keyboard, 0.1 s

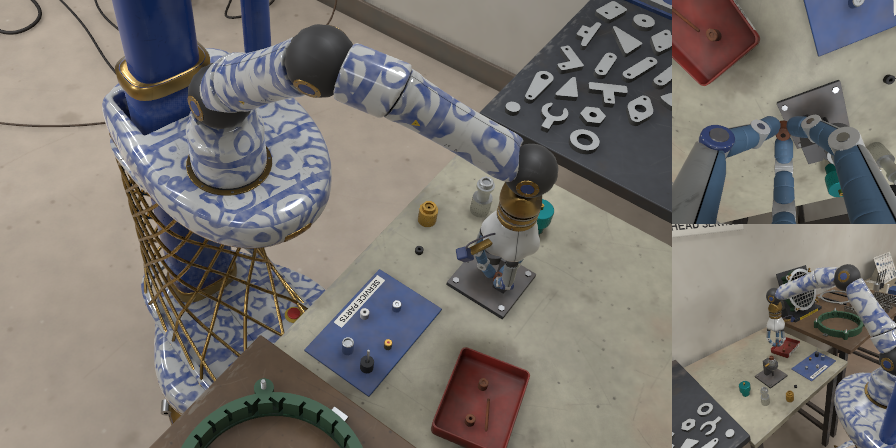R 288 1065 752, 0 100 1, -1 -1 100, 9, tips 0 -13 146, 10 6 147, -11 6 146. Base. Camera 1213, 2 78 62, 100 -2 0

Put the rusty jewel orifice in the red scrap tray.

> a3 f8 s21 x9 index 0 -1 0 middle 2 -1 -1
